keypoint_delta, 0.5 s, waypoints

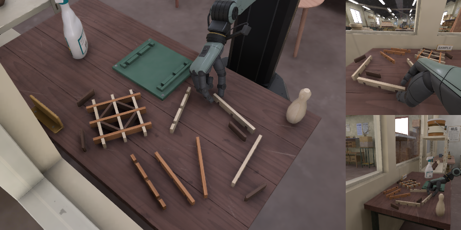R 121 753 634, 28 83 -49, -83 -5 -56, 10, tips 19 35 148, 21 77 150, 8 52 90, -14 49 79. Base. Camera 777, -2 80 59, 100 2 0

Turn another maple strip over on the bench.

R500506500496499498504500503t500504500i501496500m500500500r500500500
